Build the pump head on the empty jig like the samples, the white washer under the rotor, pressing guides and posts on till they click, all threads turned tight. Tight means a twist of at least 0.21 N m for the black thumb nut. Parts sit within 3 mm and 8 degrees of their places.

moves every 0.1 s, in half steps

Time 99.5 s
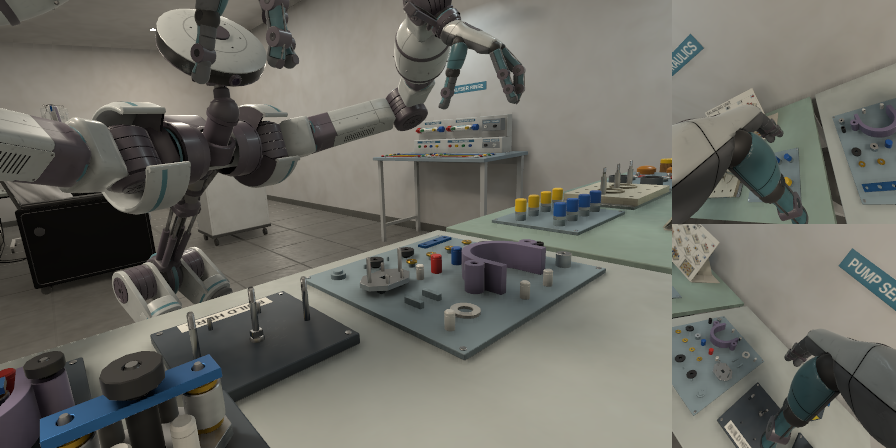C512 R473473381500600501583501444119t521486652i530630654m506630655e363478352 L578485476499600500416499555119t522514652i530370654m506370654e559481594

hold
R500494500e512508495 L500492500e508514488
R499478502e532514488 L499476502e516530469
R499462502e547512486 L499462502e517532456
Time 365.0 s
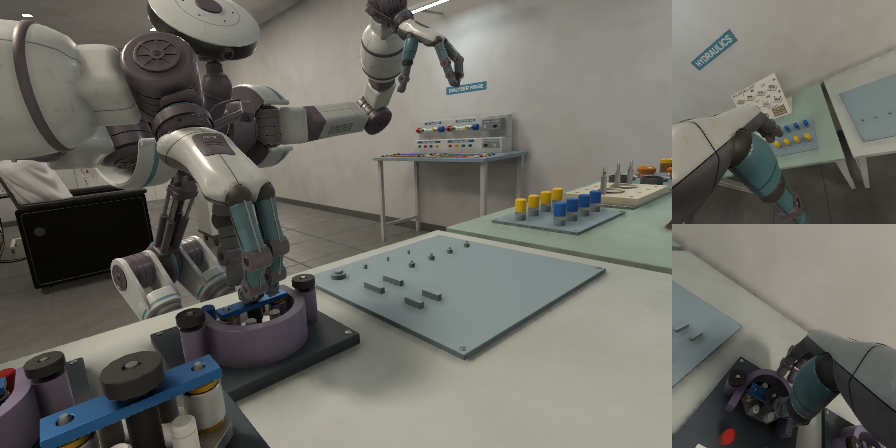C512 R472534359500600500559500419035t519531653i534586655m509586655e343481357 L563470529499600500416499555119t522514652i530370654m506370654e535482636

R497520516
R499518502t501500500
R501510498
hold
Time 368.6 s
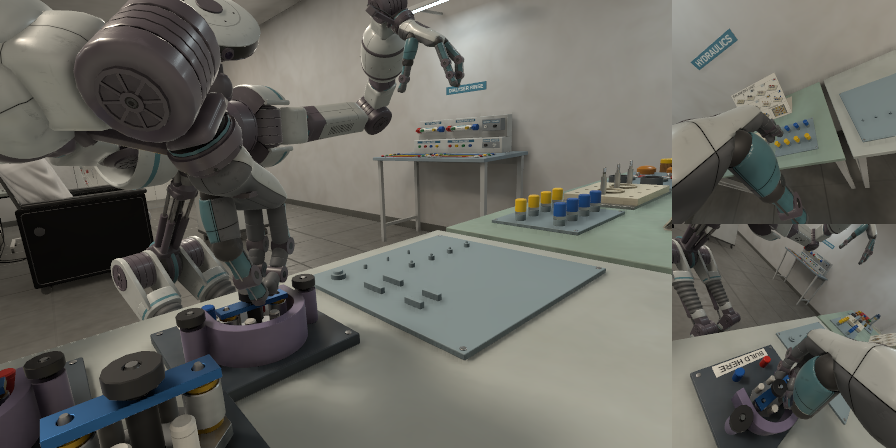C512 R474538361500600501543499590006t508546650i536576655m508568650e359475352 L563470529499600500416499555119t522514652i530370654m506370654e535482636

R489498498498522499500
hold
Rt515521493i495480493
R490502502500498500500
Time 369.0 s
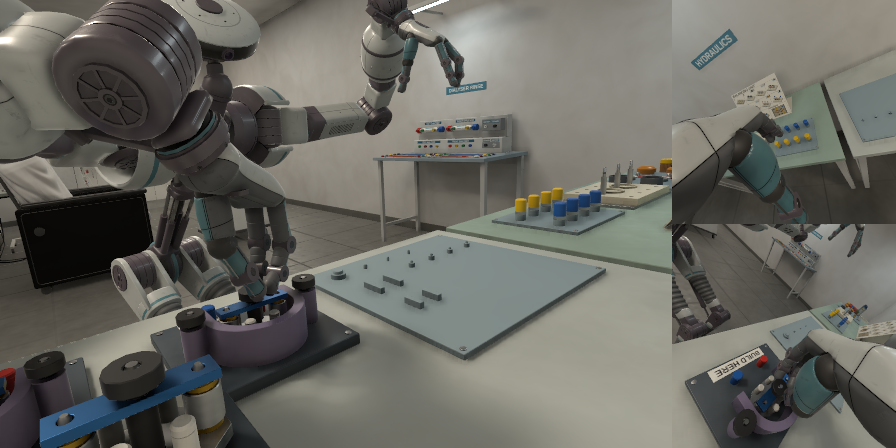C512 R473537360501600501549499587004t509550648i536578655m508571652e355477353 L563470529499600500416499555119t522514652i530370654m506370654e535483636

Rt511515495i496485495m500493496
Rt504505499i499495499m500498499
Rt500499500i500500499m500501500
Ri500501500
Rt502499500m500501500
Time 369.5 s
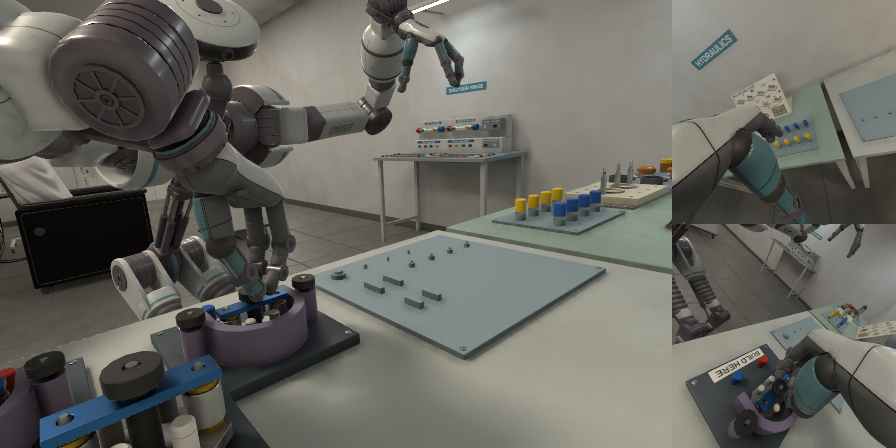C512 R473537361501600501549499587007t507549648i536579655m508572652e354477353 L563470529499600500417499555119t522514652i530370654m506370654e535483636

Rt502499500i500501500
Rt502497501i500503500m500502500
Rt506490502i499506499m500508500
Rt512483504i498506499m501513501
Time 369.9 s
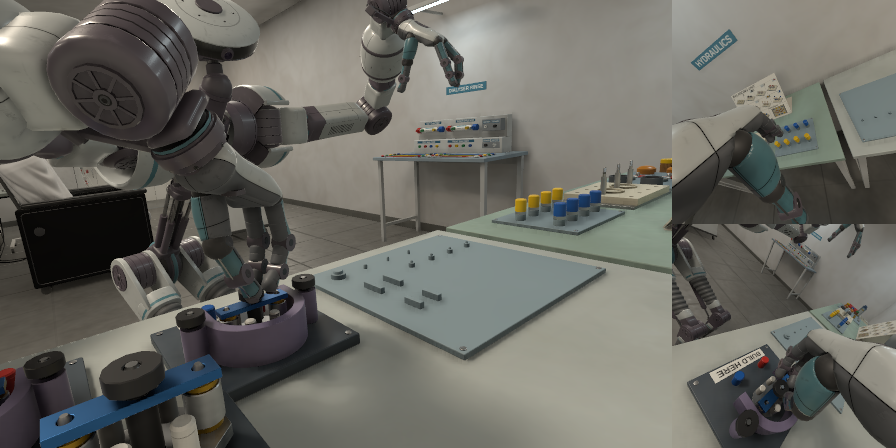C512 R472537361501600501549499587018t509542649i536584655m508578652e354477353 L563470529499600500417499555119t522514652i530370654m506370654e535483636

Rt516481504i498503499m501514501
Rt516484504m501506502
Rt506495502m500500501
R501498498t499502500
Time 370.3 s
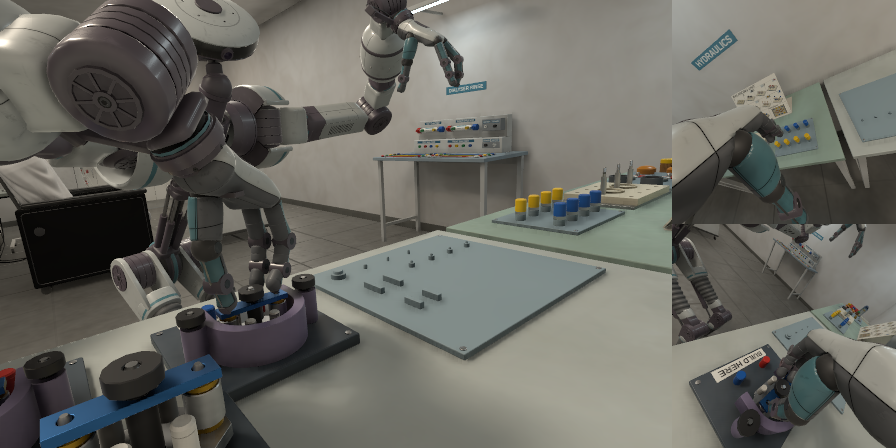C512 R472537361500600501549499587040t525526654i534585654m509586654e354477353 L563470529499600500416499555119t522514652i530370654m506370654e535483636

R505484497498500499500t496505499
R508472497500496497500
R502480501500476500500t499502500
R493494505499454502500
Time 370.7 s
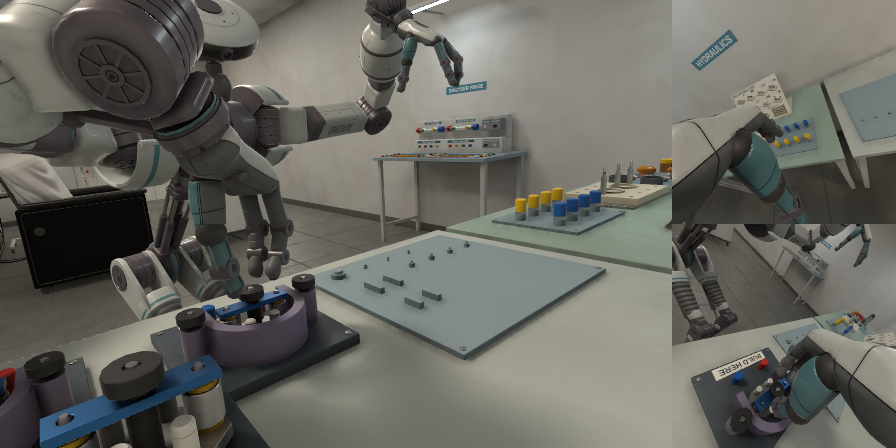C512 R472533361501600501537499593035t521530653i534585654m509585654e356476352 L563470529499600500416499555119t522514652i530370654m506370654e535483636

R496500502497434503500e564478487
R500502500497418503500
R503502500499410502500
R503502500500410503500e587480491
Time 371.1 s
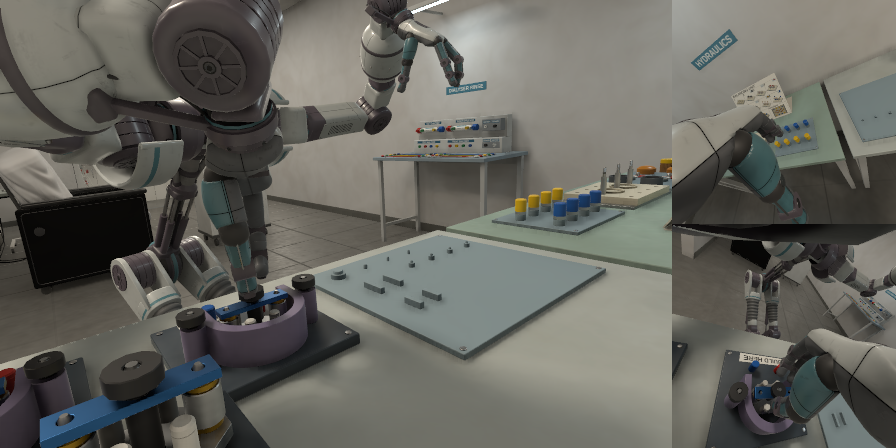C512 R472533361502600500478500597034t521531653i534585654m509585654e372472350 L563470529499600501416499555119t522514652i530370654m506370654e535482636

R500500500499410504500
R500500500497410503500e571482498
R502506501499418502500
R502510501499430502500
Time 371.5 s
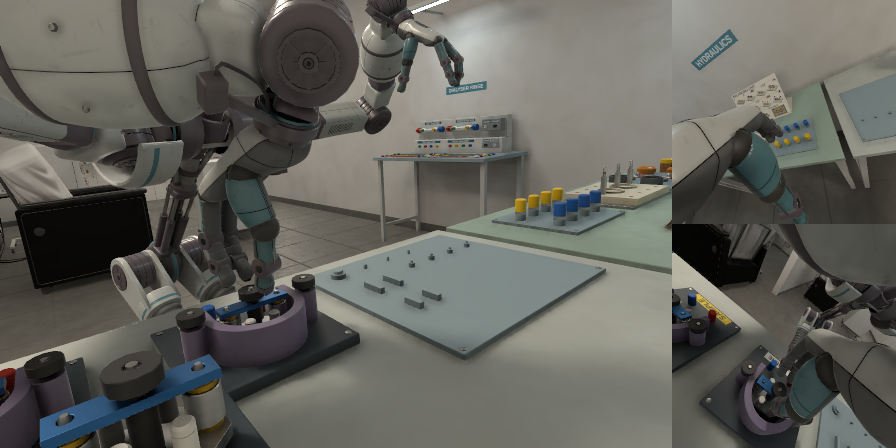C512 R472534361501600501425500566034t521531653i534585654m509585654e386469349 L563470529499600500416499555119t522514652i530370654m506370654e535482636

R500516500499450502500e526494501
R500518500499468502500
R500514500499484502500
R500506500497494500500
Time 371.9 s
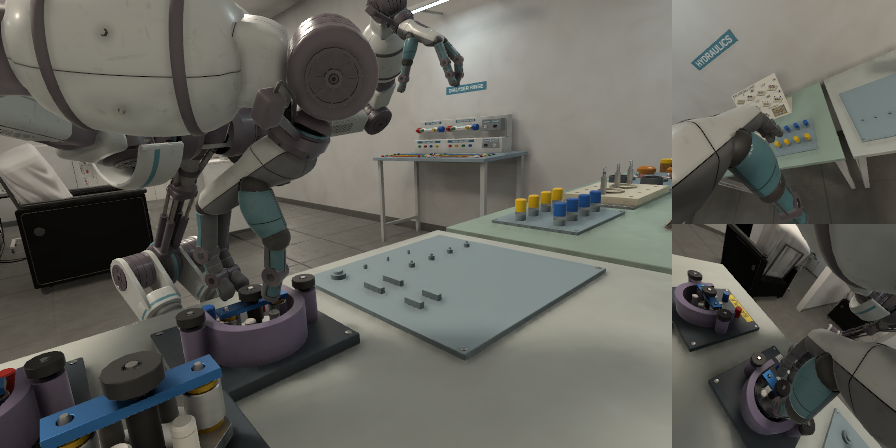C512 R472537361500600501413500549034t521531653i534585654m509585654e390469349 L563470529499600500416499555119t522514652i530370654m506370654e535482636

R500502500
R499502502500498500500
hold
R500500500
hold
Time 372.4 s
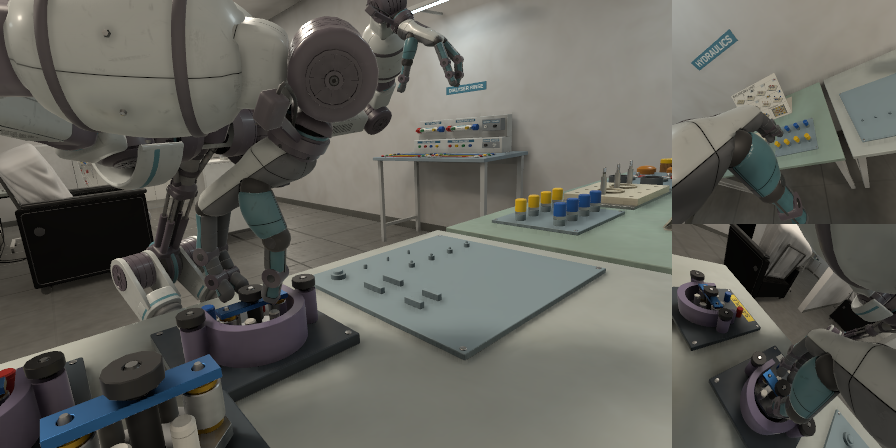C512 R472537361500600500412500547034t521531653i534585654m509585654e390469349 L563470529499600500416499555119t522514652i530370654m506370654e535482636

hold
R501502498503500505500e514492502
R503502497505500510500e521488503
R503502500503500508500
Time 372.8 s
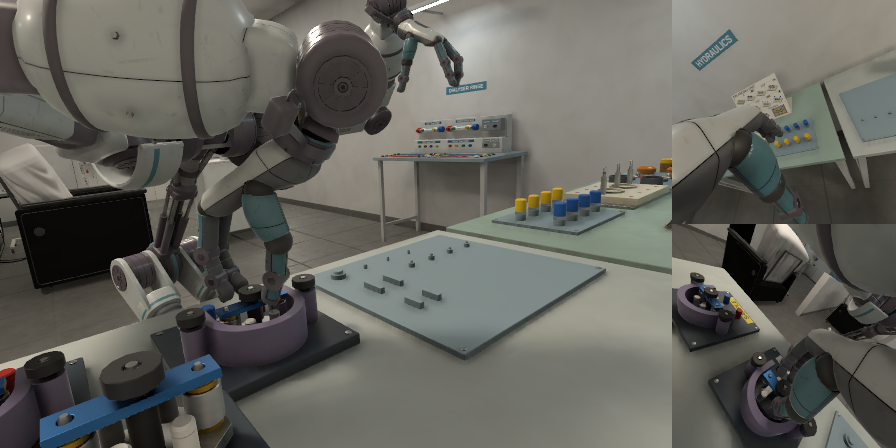C512 R472537361496600502412495547034t521531653i534585654m509585654e393467350 L563470529499600500416499555119t522514652i530370654m506370654e535483636

R500500500
hold
hold
Rt500501500i499499500m500499500
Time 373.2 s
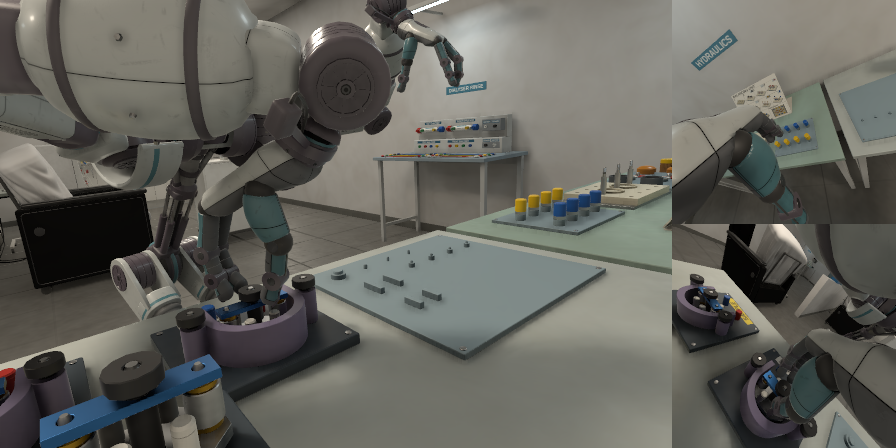C512 R472538361495600503412495548034t521531653i534585654m509585654e394467350 L563470529499600500416499555119t522514652i530370654m506370654e535483636

Rt500504500i499496500m500495500
hold
Rt500504500i500496500m500495500
Rt500504500i500496500m500495500
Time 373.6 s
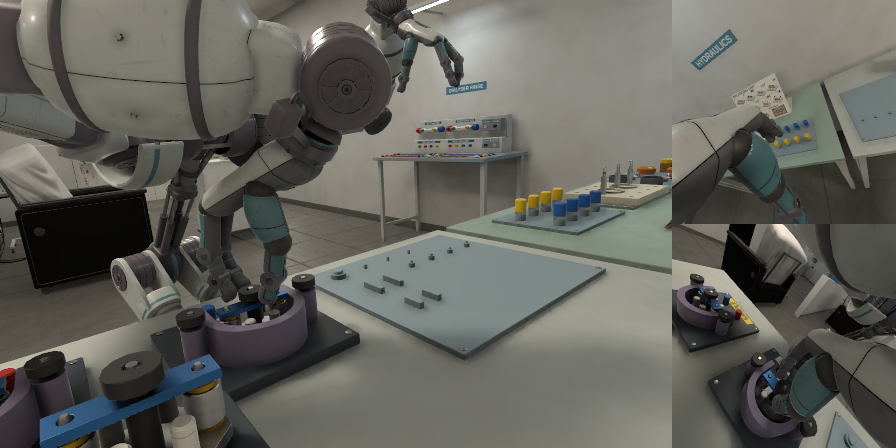C512 R472538361495600503412495548026t522534653i533582654m509581654e394467350 L563470529499600500416499555119t522514652i530370654m506370654e535483636

Ri500496500m500495500
Rt500499500i500496500m500501500
Ri500496500m500501500
Rt500506499i500498500m500496499
Rt501519495i499493497m499489496
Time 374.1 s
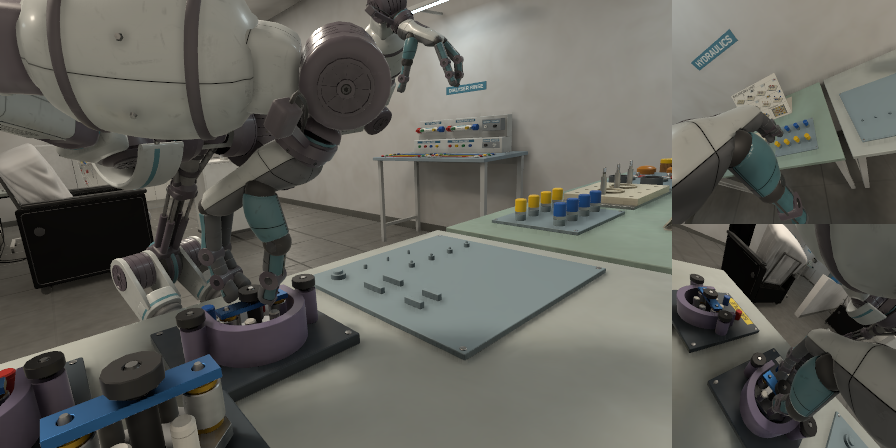C512 R472537361495600503412495548024t522535653i534578655m509580655e394467350 L563470529499600500416499555119t522514652i530370654m506370654e535483636

R501500498500504500500t502521494i499492497m499489496
R501500498500522500500t502522493i499490496m499488495
R500500500500544500500t502523493i498490497
R497500500500566500500t504525491i498488496m500486494e462506498
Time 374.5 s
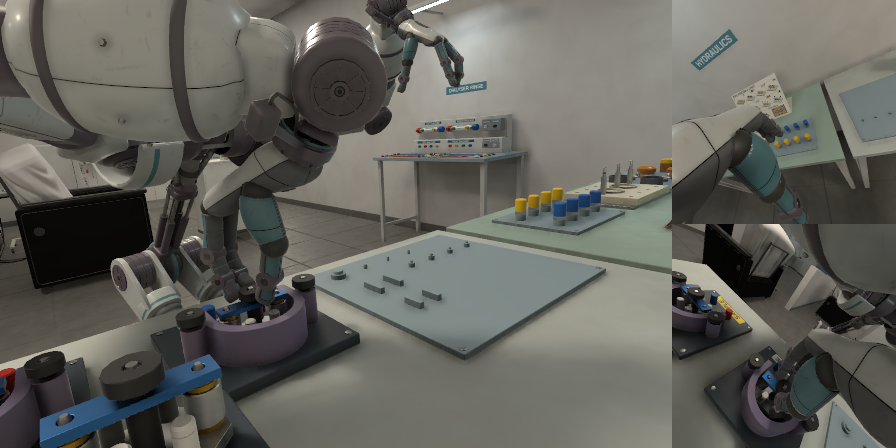C512 R472538361495600503418495557018t520538652i534576654m508578654e391468349 L563470529499600500416499555119t522514652i530370654m506370654e535483636

R497500500501580498500t506529490i497487496m499484493
R499500502501578498500t510532488i497486495m499482492
R502498501501568498500t513532488i497487495e443510501
R502498501501550498500t516532488
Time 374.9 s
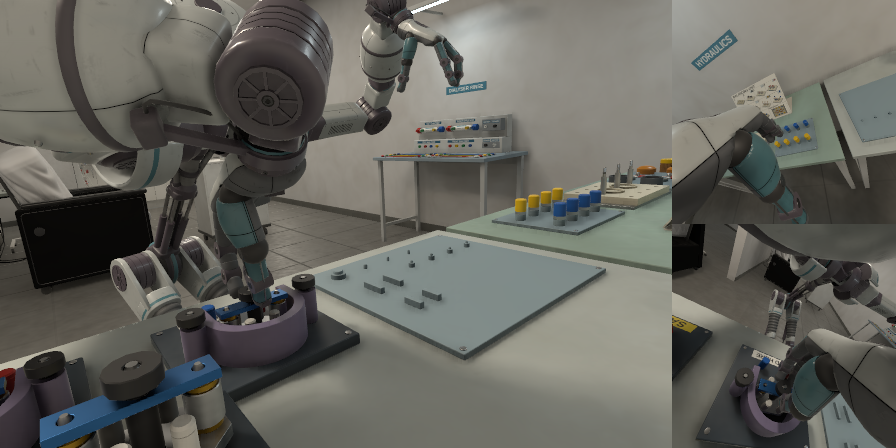C512 R472538361497600505460495591017t513539652i534575654m509578655e380470349 L563470529499600500416499555119t522514652i530370654m506370654e535482636

R498498499501534498500
R498498499501518498500
hold
hold
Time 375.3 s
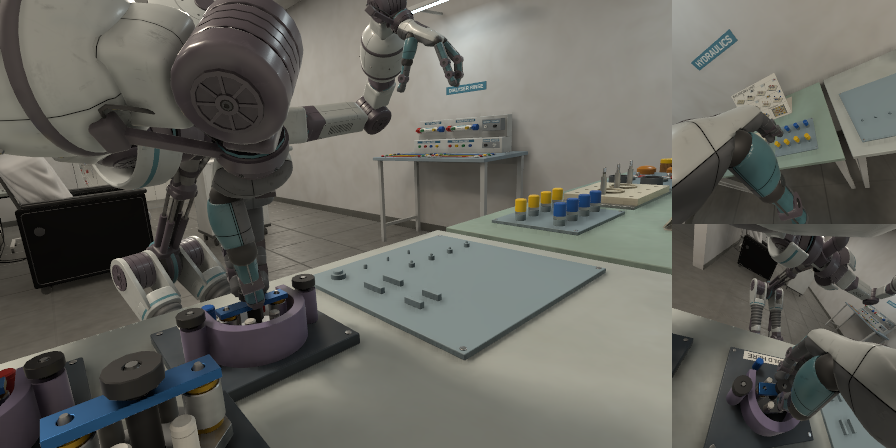C512 R472538360499600506480494598016t517540652i535575654m508577654e376471349 L563470529499600500416499555119t522514652i530370654m506370654e535482636

Rt514531488i496485494
hold
R502498501
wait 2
R500498503500524500500
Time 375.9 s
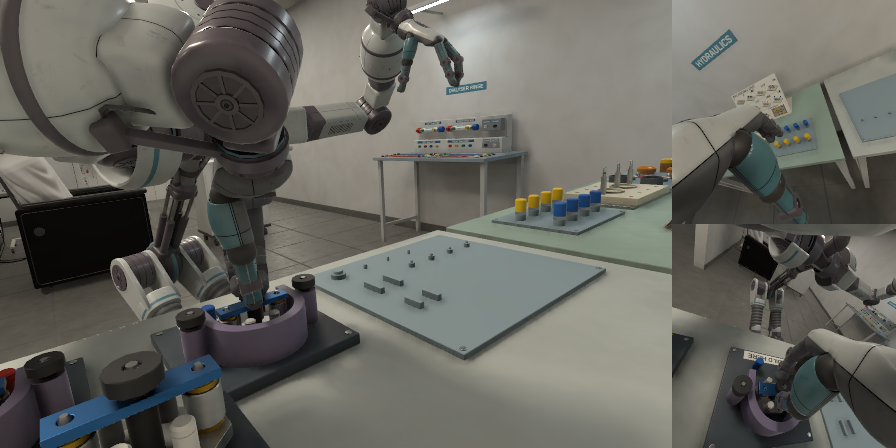C512 R472538361499600505481495598016t519540652i535575654m508577654e376471349 L563470529499600500416499555119t522514652i530370654m506370654e535482636

R500498503500548500500
R500496503496562499500
R502496504493564499500t515532488i496486495m499482492e434506511
R503496503493552499500
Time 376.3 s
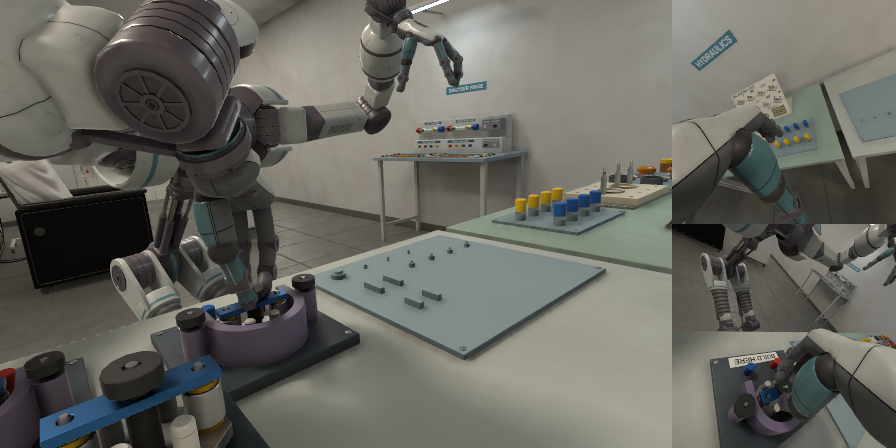C512 R471538361500600502517498598016t513540652i535573653m509579655e364473351 L562469529499600500417499555119t522514652i530370654m506370654e535482636

R506496502497538500500t521532488m499479491
R504496501500522500500m500482492
hold
hold
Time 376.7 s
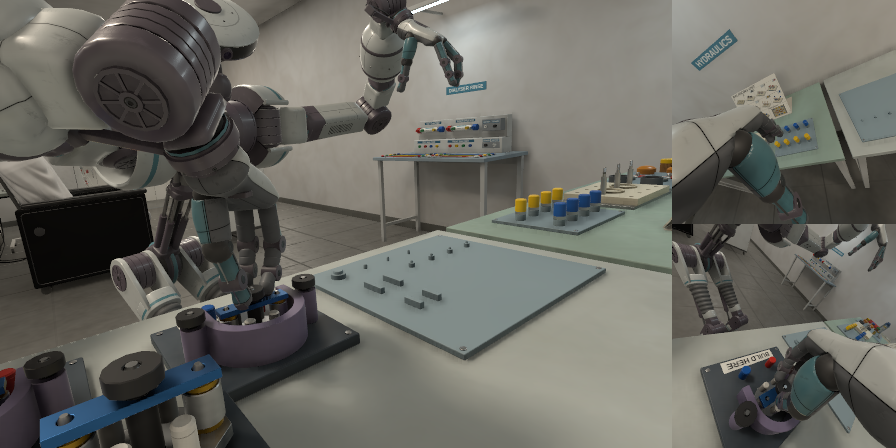C512 R472538361500600501532499595017t518539652i535574653m509578655e359474352 L563470529499600500416499555119t522514652i530370654m506370654e535483636

hold
Rt513526491i497490496m499486494
Rt505509498i499497499m499495498
Rt500499500i500501500m500501500
hold
Rt501499500i499501500
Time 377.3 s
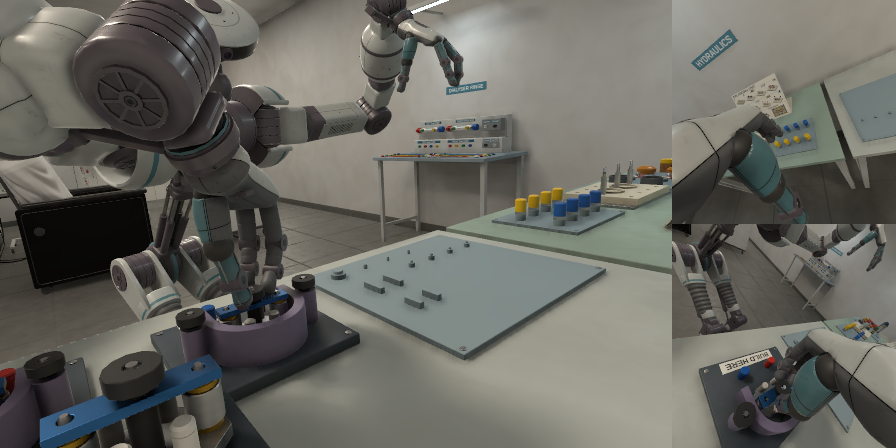C512 R472537361500600501533499594022t517536653i536577654m509579655e359474352 L563470529499600500416499555119t522514652i530370654m506370654e535483636

Ri499500500m500501500
Rt501499500i500502500m500503500
Rt500497499i500503499
Rm500503500
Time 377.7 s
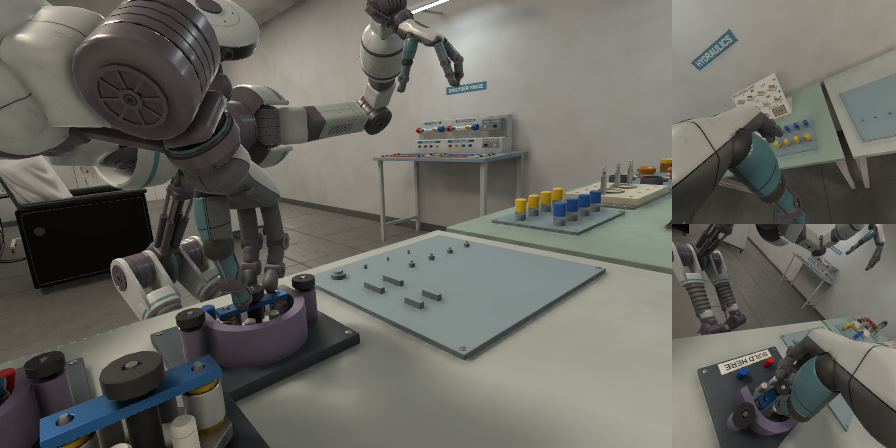C512 R472537361500600501534499594026t518534652i536579653m509582655e359474352 L563470529499600500416499555119t522514652i530370654m506370654e535483636

hold
R500498500t501500501i499501501
R498484499t503501501i499501501
R498468499i499501501m500499500
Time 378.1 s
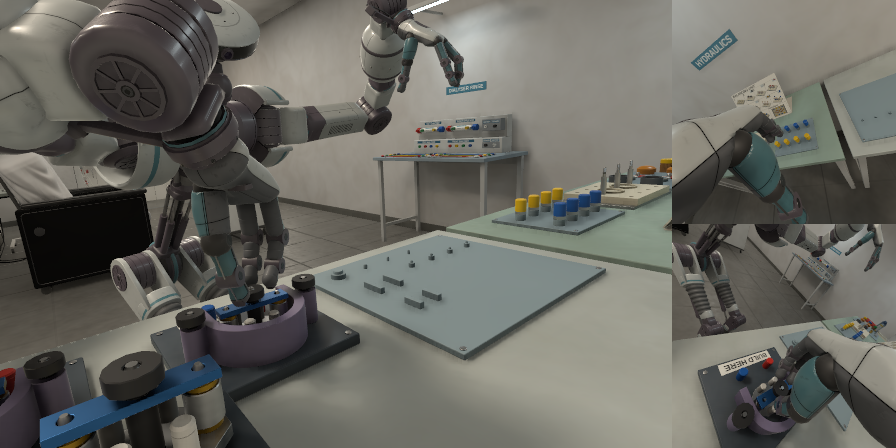C512 R472535361500600501534499594028t519533653i535581654m509583655e359474352 L563470529499600500416499555119t522514652i530370654m506370654e535483636

R500464500i499501501
R499472502t501500500
R500486500t501500500
R500496500
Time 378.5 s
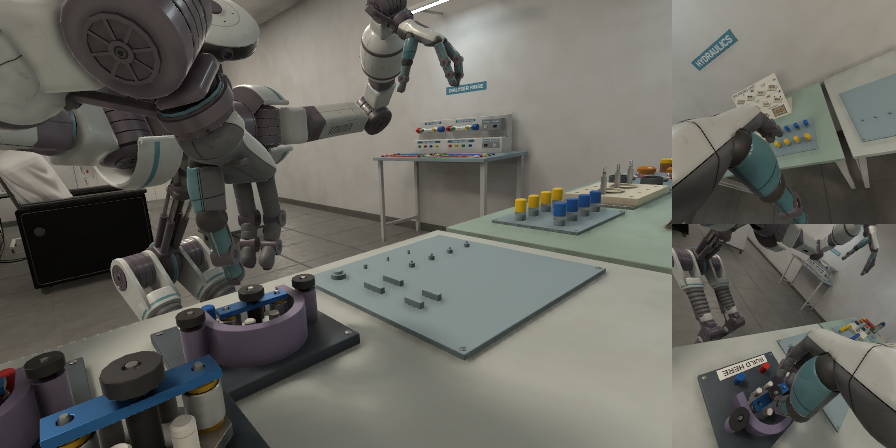C512 R472530361500600501534499594028t521533653i534582655m509582655e359473352 L563470529499600500416499555119t522514652i530370654m506370654e535483636

hold
R500500500
Ri500501500
Rt518506501i501516501m500507502
Rt549529491i503545497m500535506
Rt562553472i503577479m499575495
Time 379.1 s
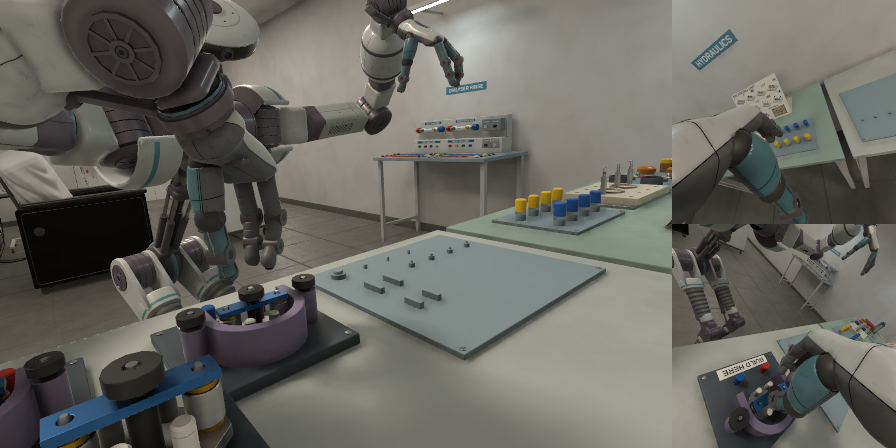C512 R472530361500600501534499594035t541540654i535599656m509592658e359473352 L563470529499600500416499555119t522514652i530370654m506370654e535483636

Rt546570452i502571471m497588477
Rt505571445i500546472m497571465
Rt487548462i500521482
Rt489522481i500506495m499509492
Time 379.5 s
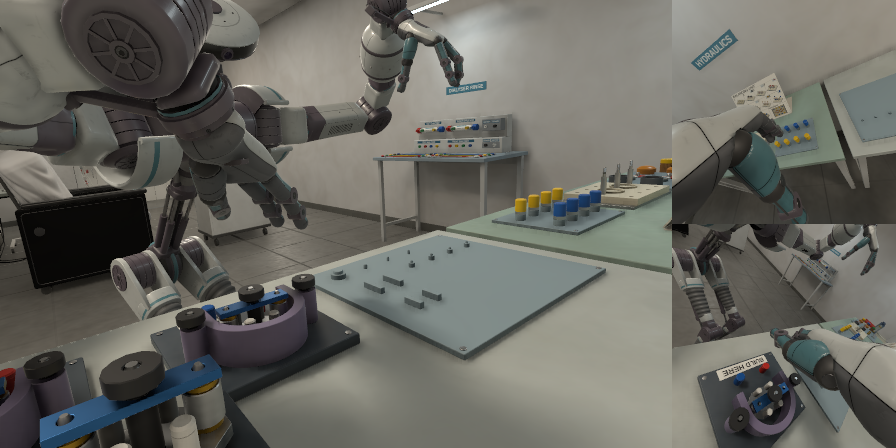C512 R472530361500600501534499594036t581621596i537671626m507685630e359473352 L563470529499600500416499555119t522514652i530370654m506370654e535483636

Rt496502500i496492508m499489510
Rt499482512i489453530m498448527
Rt487465517i489414533m500392507
Rt472450511i494400517m502386462
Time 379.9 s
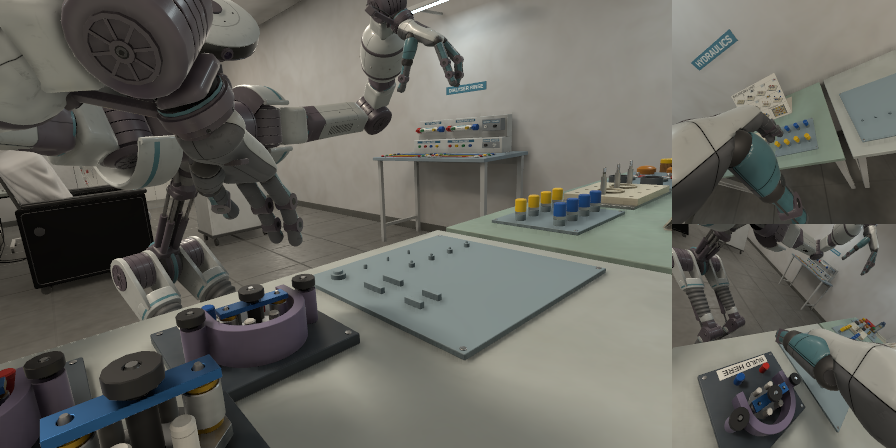C512 R472530361500600501534499594000t572611605i527631652m505631655e359473352 L563470529499600500416499555119t522514652i530370654m506370654e535483636

Rt460448497i498432502m503423439
Rt470461493i500471496
Rt483479493i500494499
Rt491492495i501496499m501499495
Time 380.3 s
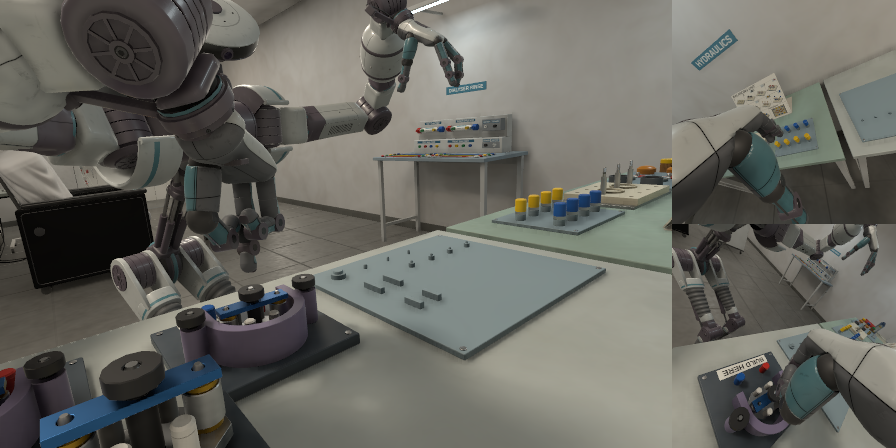C512 R472530361500600501534499594000t534559603i525566655m508555595e359473352 L563470529499600500416499555119t522514652i530370654m506370654e535483636

R499500502t496497497i500497499
R485506508500496500500
R470514516498492499500t498499498i500496499
R454524526498488499500t499499499i501494499
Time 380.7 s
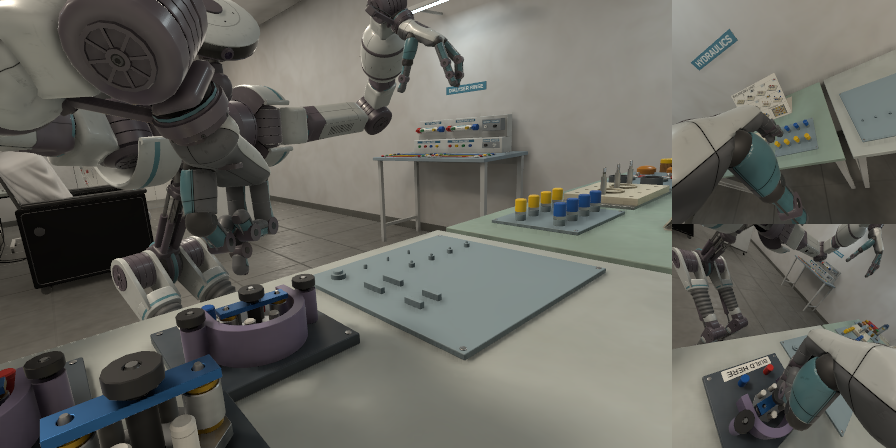C512 R470531362500600501532499595000t531556600i525563654m509554593e356474353 L563470529499600500416499555119t522514652i530370654m506370654e535483636

R444528531500486500500i501496499
R448528526502488501500
R460526521502490501500i500501500
R478524513
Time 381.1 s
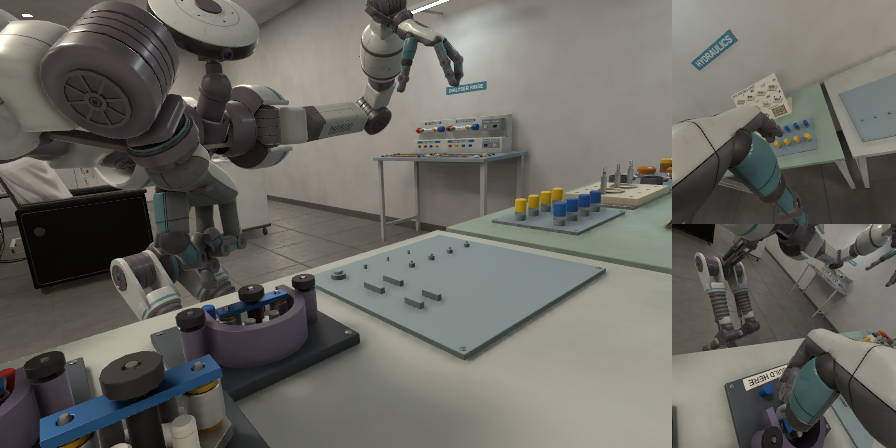C512 R458537368501600500523500597000t530555600i526559653m509554593e347479355 L563470529499600500416499555119t522514652i530370654m506370654e535483636

R490520505i500499500
R496514502i500499500
R499508502
Ri500499500
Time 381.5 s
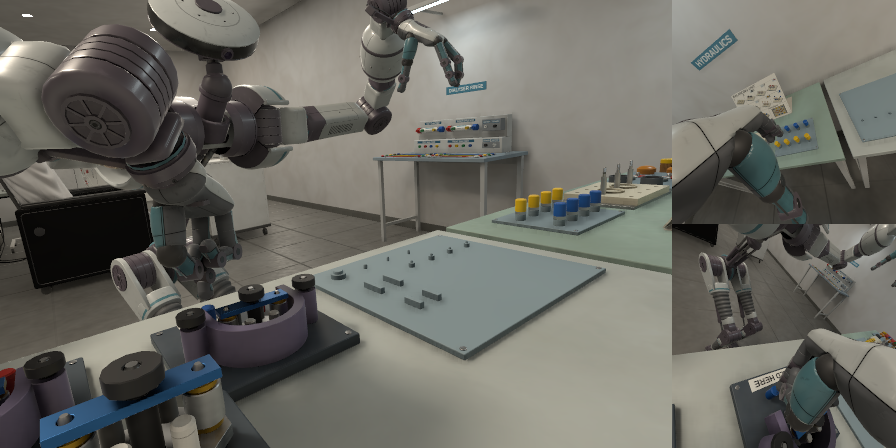C512 R457540369500600501522499598000t530555600i526559654m509554593e346480355 L563470529499600500416499555119t522514652i530370654m506370654e535483636

Ri500501500
R501500498
hold
hold
hold
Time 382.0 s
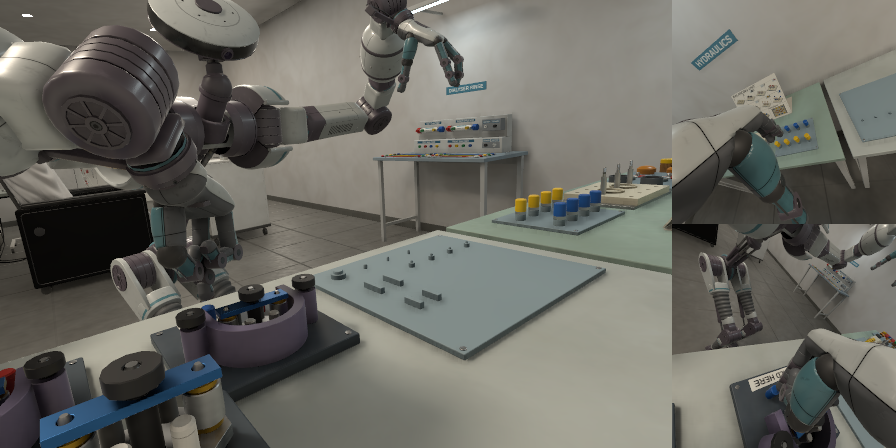C512 R457540369500600501522499598000t530554600i526559653m509554593e346480355 L563470529499600500416499555119t522514652i530370654m506370654e535483636

R497508500
R497514500
R497520500
R500522500
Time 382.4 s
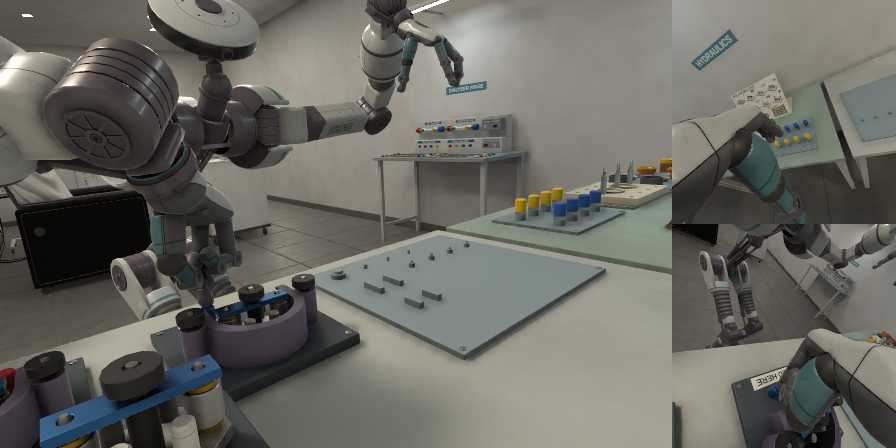C512 R456543369500600501522499598000t530554600i526559653m509554593e346481355 L563470529499600500416499555119t522514652i530370654m506370654e535483636

R501526498i499502501
R500534497
R500534494i499503501
R498532493
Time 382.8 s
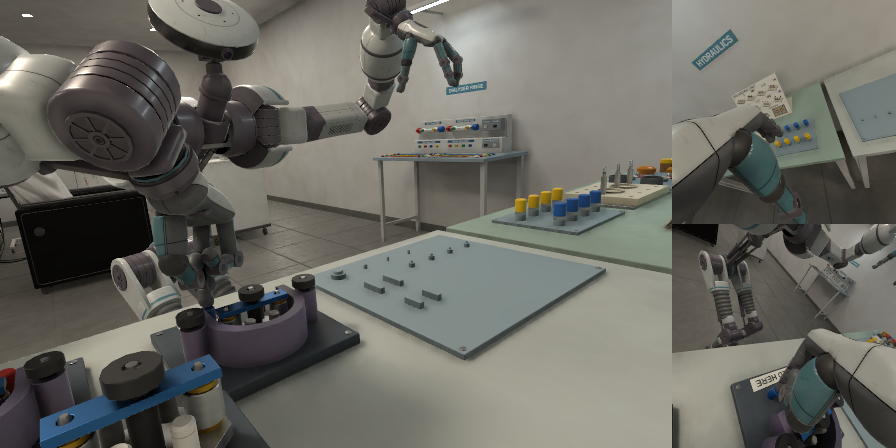C512 R457543370500600501522499598000t529553600i526557653m509554593e347481355 L563470530499600500416499555119t522514652i530370654m506370654e535482636

R498522493
R500506494i499505502
R501484498
R510464506498500499500i499504501
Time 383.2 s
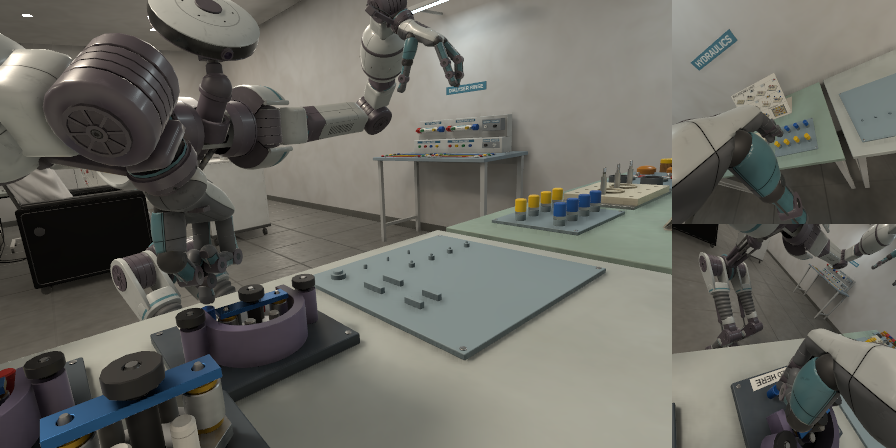C512 R457541369500600501522499597000t530554600i526561654m509554593e346481355 L563470529499600501417499555119t522514652i530370654m506370654e535483636

R533462526i500501500e528476492
R554478542i500498500e549466487
R559496541e556476485
R548508534e545488489
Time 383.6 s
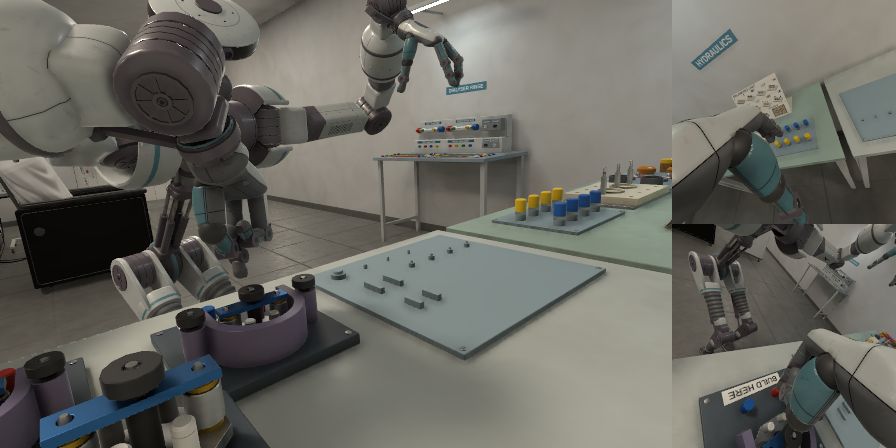C512 R468537377500600500522500598000t530555600i526561654m509554593e355476353 L563470530499600500416499555119t522514652i530370654m506370654e535482636

R528516519
R511518509
R503514503
R502508501
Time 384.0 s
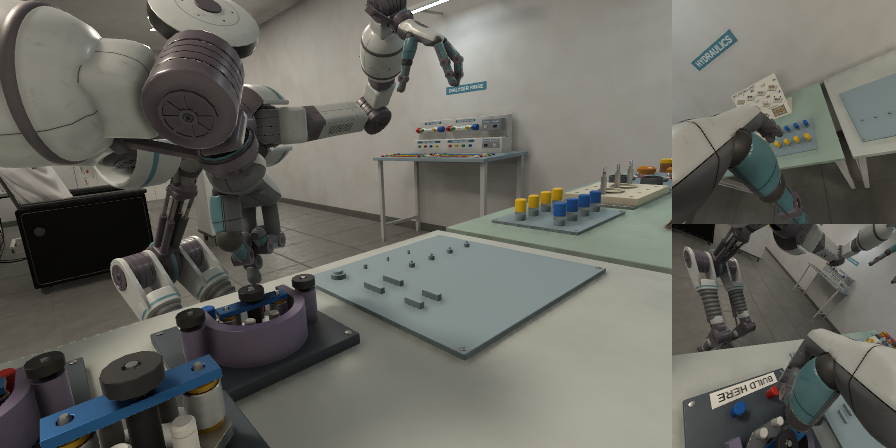C512 R470540379500600500522500598000t530554600i526560654m509554593e359475352 L563470529499600500417499555119t522514652i530370654m506370654e535482636

hold
R500502500
hold
hold
hold
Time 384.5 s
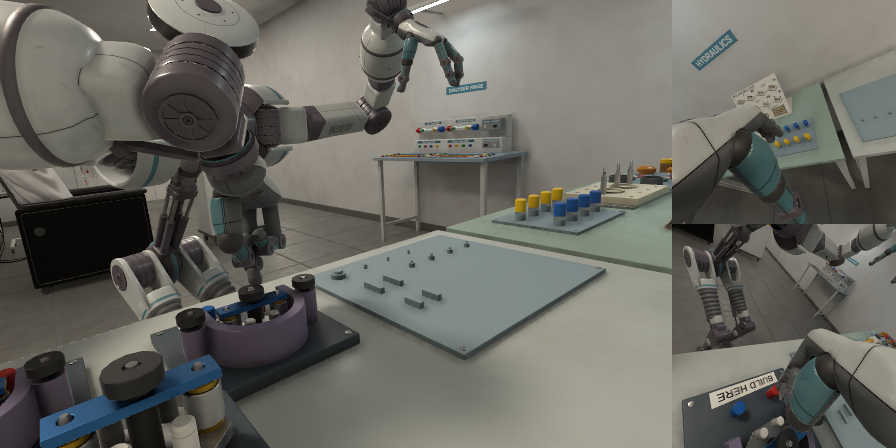C512 R470540379500600500522500598000t530554600i526560654m509554593e359476352 L563470529499600500416499555119t522514652i530370654m506370654e535482636

R500506500
R498514499
R498520499
R498522499
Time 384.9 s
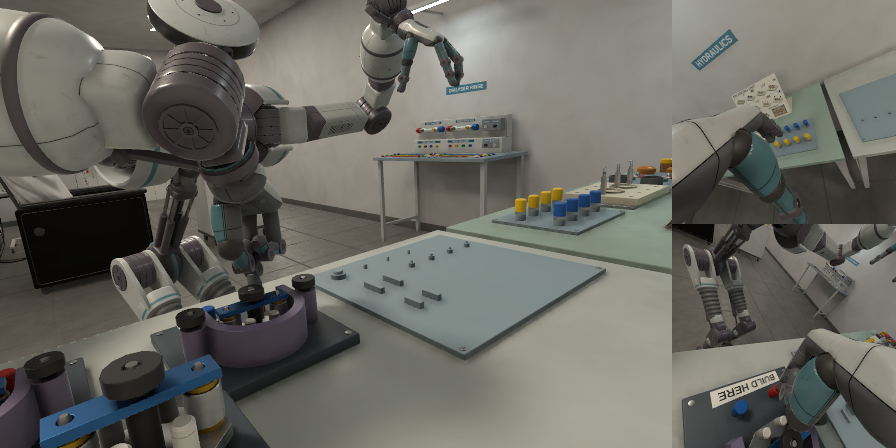C512 R470543379500600500522499598000t530554600i526559654m509554593e359476352 L563470529499600500416499555119t522514652i530370654m506370654e535482636

R498528499
R500534497
R498534496
R498532493
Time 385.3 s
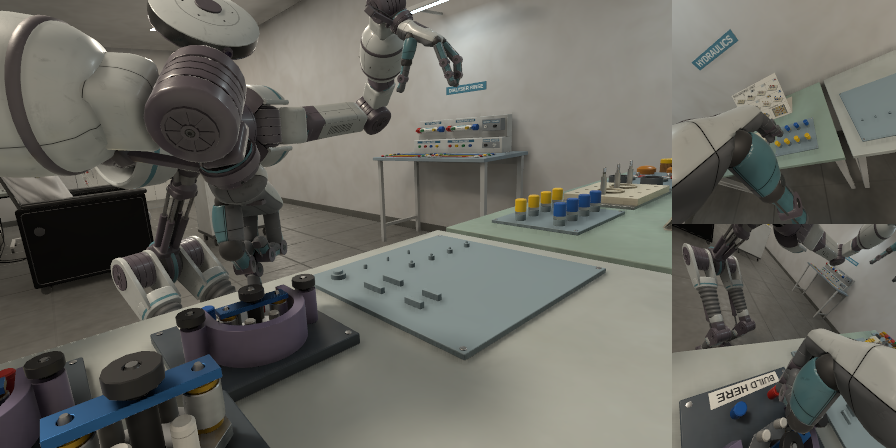C512 R470543380501600501522499598000t529553600i526557653m509554593e359477352 L563470530499600500416499555119t522514652i530370654m506370654e535482636

R498520493i499504501
R498506493i499504501
R501480490i499504501
R503456484i499504501e502484501
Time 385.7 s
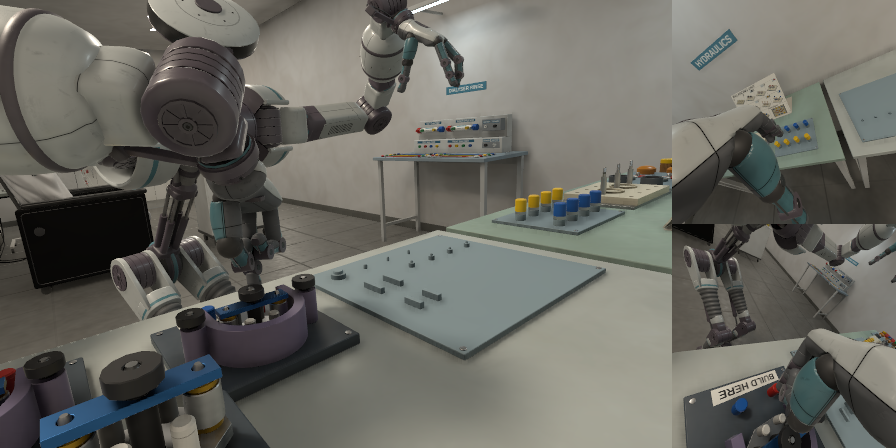C512 R470540378500600501522499598000t529554600i526559653m509554593e359477352 L563470529499600501417499555119t522514652i530370654m506370654e535482636

R509456465i500502501e510478501
R515476447
R514502451i500499500
R511516470
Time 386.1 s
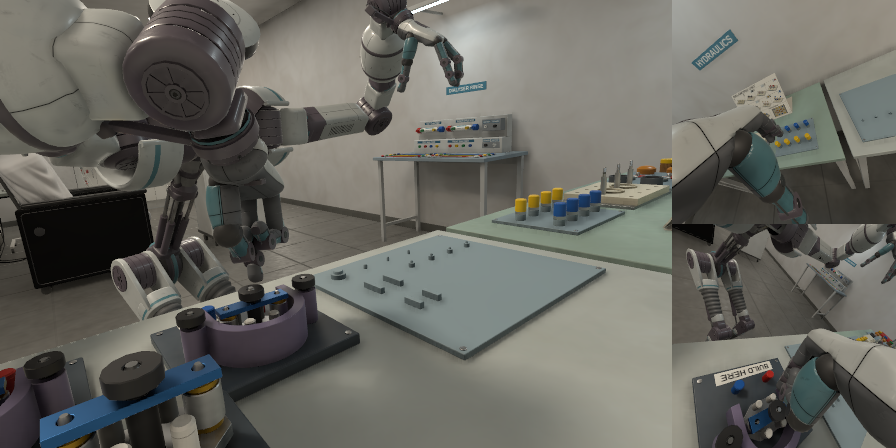C512 R473537369500600501522499598000t530554600i526561654m509554593e362474351 L563470529499600500416499555119t522514652i530370654m506370654e535483636

R503518487
R500510497
hold
hold
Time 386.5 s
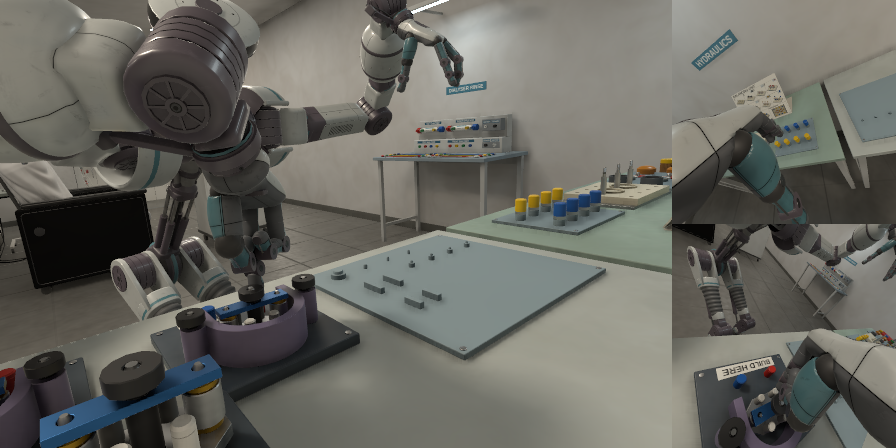C512 R473538368500600500522500598000t530554600i526560654m509554593e363474351 L563470529499600500416499555119t522514652i530370654m506370654e535483635

R500502500
hold
hold
hold
R500506500
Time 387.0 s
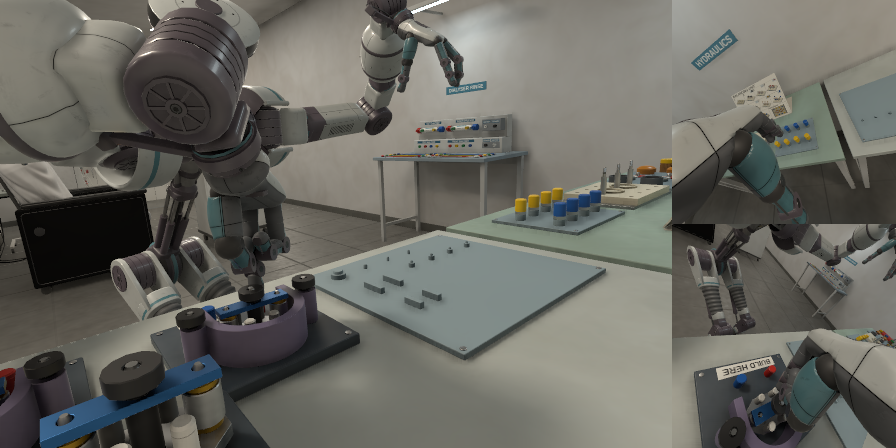C512 R473539368500600500522500598000t530554600i526560654m509554593e362474351 L563470529499600500416499555119t522514652i530370654m506370654e535483635

R498514499
R498522499
R498524499
R500524500
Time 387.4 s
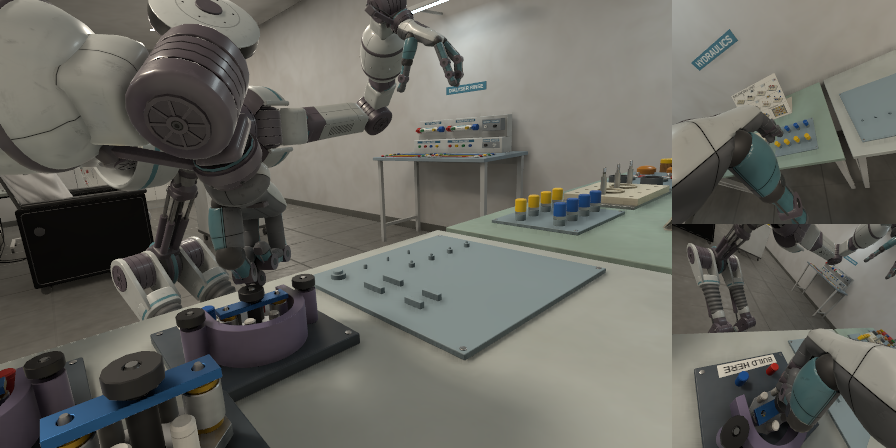C512 R473542368501600500522500598000t530554600i526559653m509554593e362475351 L563470530499600500416499555119t522514652i530370654m506370654e535483636

R500528497
R498528496i500501501
R498526493
R498514493i499503501
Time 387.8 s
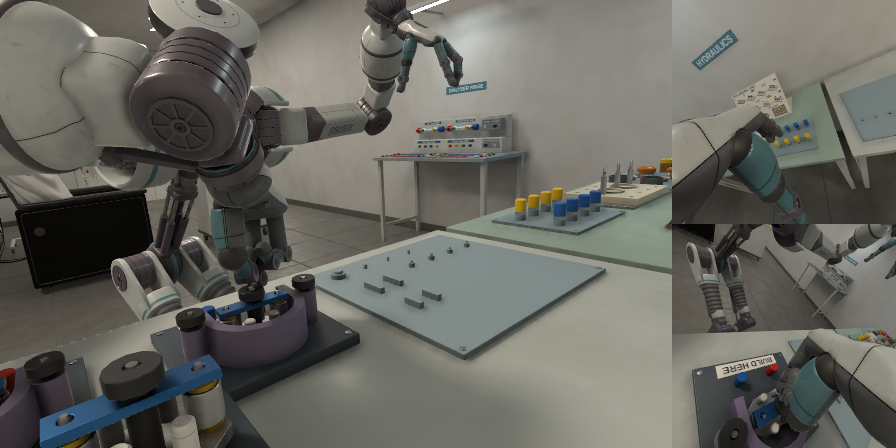C512 R473542369501600500522500598000t530554600i526558653m509554593e363476351 L563470530499600500416499555119t522514652i530370654m506370654e535483636

R497500492i499503501
R495474493i499503501
R495452496500494500500i500501500
R493456499500472500500i500499500e524480497
